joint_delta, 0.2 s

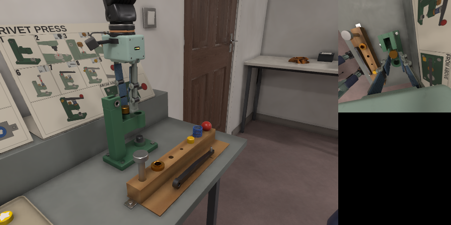R joints -34 60 -45 68 -138 -67 82, 643 121 165, 1 0 -100, 100 -6 1, 29. Torso joints 423. Base. Camera 222 540 375, 52 -77 -38, -83 -55 -1

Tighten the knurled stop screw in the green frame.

R496515499467501484526500 B500500500
